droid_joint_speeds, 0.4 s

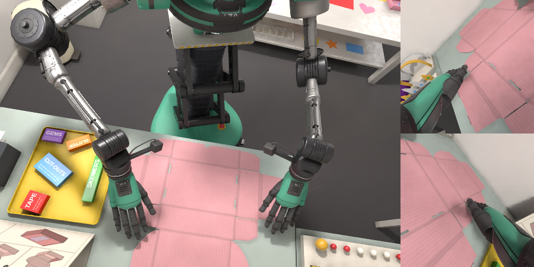R joints 37 67 -45 105 50 -53 32, 513 -320 783, -8 -1 -100, 99 9 -8, 28, tips 55 104 74, 26 141 101, 4 153 102, -18 145 97, -40 121 88. L joints 43 15 -32 85 27 -81 6, 575 89 795, -16 7 -98, -90 41 17, 28, tips 55 -103 74, 26 -140 101, 5 -153 102, -18 -144 97, -40 -121 88. Torso joints 230. Base. Camera 664 -235 1524, -40 17 -90, 19 98 10

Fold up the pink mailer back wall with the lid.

[-0.02, -0.04, -0.02, -0.04, -0.04, 0.04, 0.00, 0.70, 0.000, 0.000, 0.000, 0.000, 0.000, 0.000, 0.000, 0.000, 0.000, 0.000, 0.000, 0.000, 0.000, 0.000, 0.000, -0.03, 0.00, -0.01, -0.04, -0.01, 0.06, -0.01, 0.70, 0.000, 0.000, 0.000, 0.000, 0.000, 0.000, 0.000, 0.000, 0.000, 0.000, 0.000, 0.000, 0.000, 0.000, 0.000, 0.000, 0.000, 0.000, 0.000]
